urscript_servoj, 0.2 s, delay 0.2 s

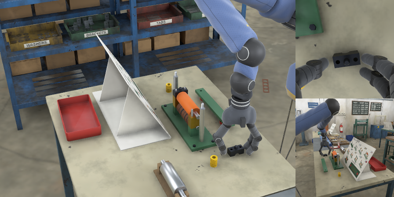R joints 120 14 -114 120 -62 17 36, 596 53 29, 1 0 -100, -93 37 -1, 63, tips 0 -43 177, 15 42 178, -15 42 178. Torso joints 517. Base. Camera 1438 1013 1034, -39 -75 -54, -87 48 -3
servoj([2.0986, 0.2439, -1.9971, 2.0896, -1.0773, 0.2961, 0.6204])
rq_move(150)
set_thumb([0.000, -0.043, 0.177])
set_index([0.015, 0.042, 0.178])
set_middle([-0.015, 0.042, 0.178])
set_torso([0.517])
set_base([0.000, 0.000, 0.0000])

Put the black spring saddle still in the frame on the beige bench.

servoj([2.1886, 0.2774, -1.9559, 2.0888, -1.1039, 0.4042, 0.5815])
rq_move(147)
set_thumb([0.000, -0.044, 0.177])
